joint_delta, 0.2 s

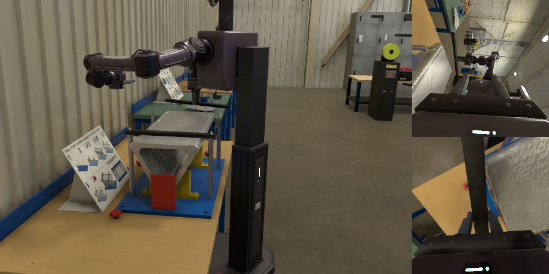R joints 109 32 -112 134 -71 3 -3, 314 -98 324, 0 0 -100, -21 98 0, 34. L joints -47 79 47 97 -78 83 101, 359 330 506, 4 -100 2, 0 2 100, 52. Torso joints 858. Base. Camera -1051 1579 715, 59 -76 -27, -79 -61 2

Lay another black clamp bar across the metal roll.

R509392557491499537545467 L501498501502500498502500 B500500500
